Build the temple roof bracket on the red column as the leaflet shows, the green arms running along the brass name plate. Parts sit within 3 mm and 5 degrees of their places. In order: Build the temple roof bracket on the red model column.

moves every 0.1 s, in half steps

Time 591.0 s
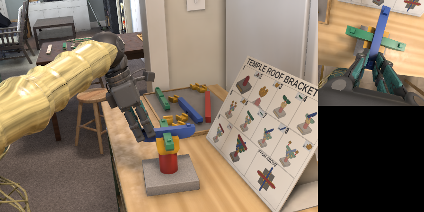C522 R481602452530595503511500401019e424551337

R498508501
R498506501
hold
hold
hold
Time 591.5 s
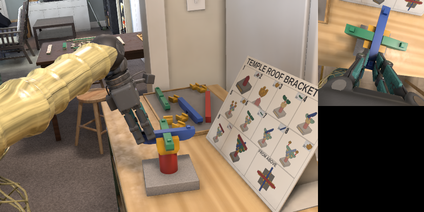C522 R481604452530595503511500401019e423551337

R500498500500498500510
R500498500500500500508
hold
R499500503
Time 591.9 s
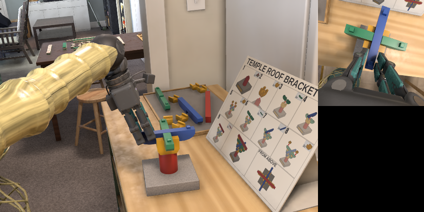C522 R481604452530595503511500401027e423551337

R499490503
R498472501
R499448506500500500504
R502426513
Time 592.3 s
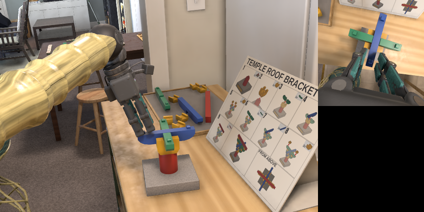C522 R481595453531595504511500401032e424550338

R504416531500500500509e532470526
R509422552e553468542
R513440576500502500507
R516464598498504501500
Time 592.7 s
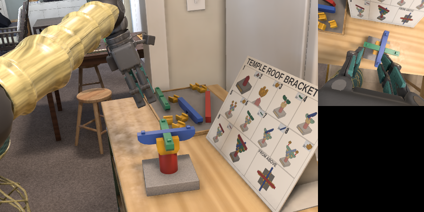C522 R483581463531595504510501401048e434542346

R517488614498506501500
R517508621500506500500
R519524620502506499500e586482608
R518536619502506499500e581494607
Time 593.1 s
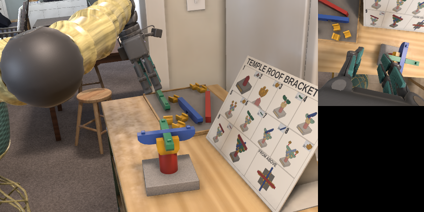C522 R487582488530595502505500400048e454534369

R518546616502506499500e573500610
R518552611500504500500e566506610
R516560608500504500500e559514608
R516566605502506499500e551518603
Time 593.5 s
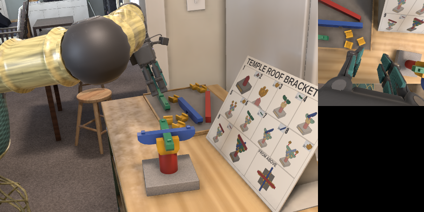C522 R491595516529596500501499400048e469535393

R517572602e544526600
R515578596502504499500e539534599
R513580586e531538585
R510580568e523540569
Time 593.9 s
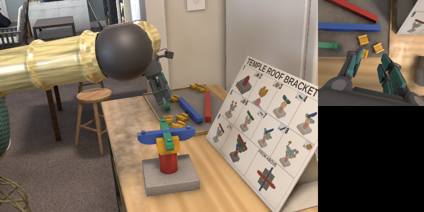C522 R495611536529596499498499400048e478541415

R508572543e515540543
R505556521
R502536506
hold
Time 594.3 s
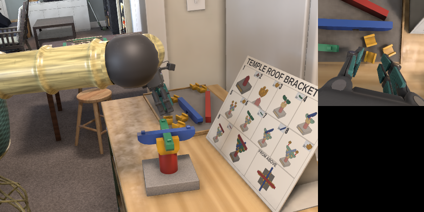C522 R496622540530595499498500400048e480548423

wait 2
R500500500
hold
R501502497
hold
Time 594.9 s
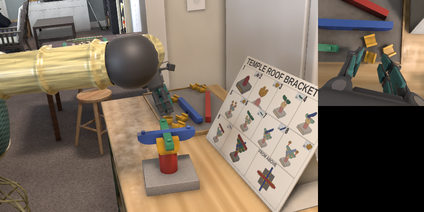C522 R496622540530595500498500400048e480548422

hold
hold
R501518502
R501538502
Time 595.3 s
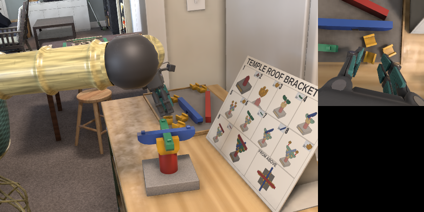C522 R496624540530595500498500400048e480549422

R498544501
R498536501
R498520501
R498508501500500500477
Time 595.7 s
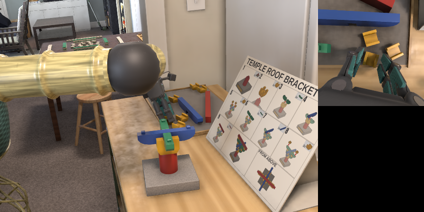C522 R496631540530595499498500400048e481552423

hold
R500500500
hold
R500496500
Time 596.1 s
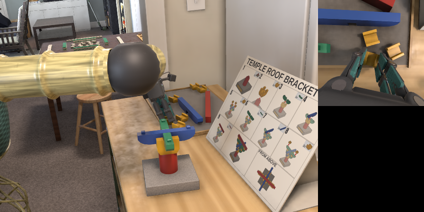C522 R496632540530595499498500400033e481552423

R500480500
R499462496
R500438483e493472476
R505422465e488468457
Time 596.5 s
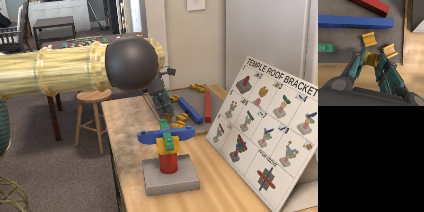C522 R496624539530595500498500400033e480548420

R512416439500498500500e480462431
R514418418500496500500e471460411
R515424405500494500500e463466399
R517434397498494501500e458478396
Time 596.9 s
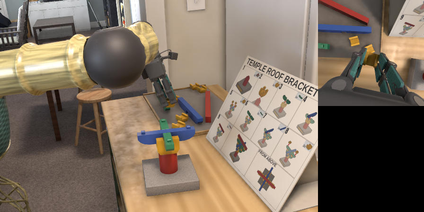C522 R498608525530595501500501400033e474541402

R518442391498494501500e451482393
R518448388498494501500e446490392
R517452387498494501500e442496397
R520456384498494501500e438500402
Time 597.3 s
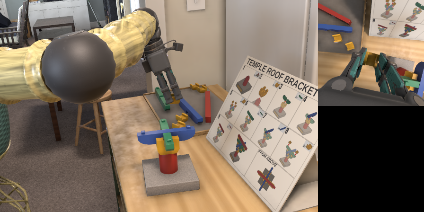C522 R502594498530595502506501400033e462538379

R519464383498494501500e433506403
R519470383499494498500e431512409
R519476383e429518413
R519486386498498501500
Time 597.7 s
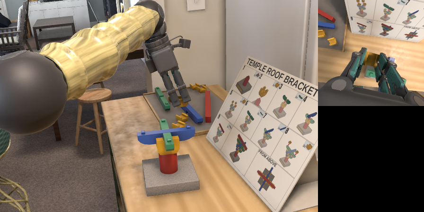C522 R507587472531595504510501401033e447541358

R517500404
R511514427
R506526459
R503532486
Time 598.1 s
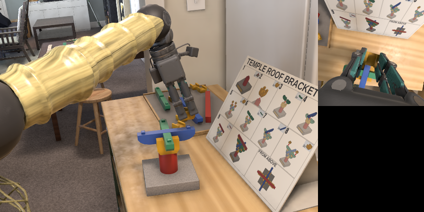C522 R509590455529595503511500401033e436545348

R502522499
hold
hold
hold
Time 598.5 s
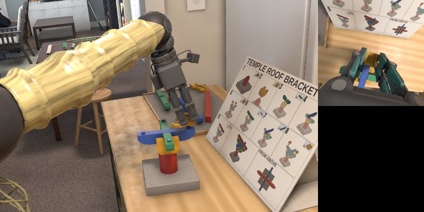C522 R509593455530595503511500401033e436545347

hold
hold
R497498502
R498498504
hold
